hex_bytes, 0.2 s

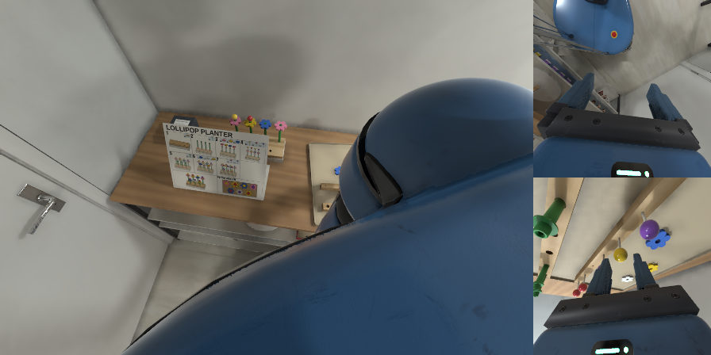R 388 768 434, 29 90 31, -72 0 69, 40. L -237 751 -103, 0 100 0, -82 0 -58, 94. Base. Camera 864, 0 87 50, 100 0 0

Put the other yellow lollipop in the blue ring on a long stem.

84080388780080080093D800800800800800800000800800800
